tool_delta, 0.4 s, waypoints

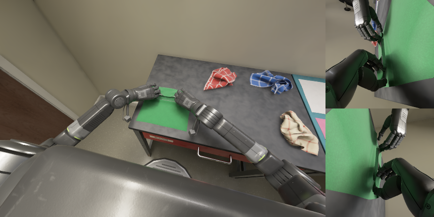R 109 544 386, 14 70 70, -89 -23 41, 29, tips 15 25 125, 21 69 125, 4 69 125, -12 70 121, -28 71 109. L -61 543 426, 18 70 69, -97 23 2, 30, tips 15 -24 124, 21 -69 125, 4 -69 126, -13 -70 122, -28 -72 109. Base. Head 14 58. Camera 1409, 0 85 52, 100 0 0

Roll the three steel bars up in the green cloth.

R514485427516537515508t500496500i500504500m500504500r500504500l500504500 L515513427486537487508t500504500i500495500m500496500r500496500l500496500 B500500500
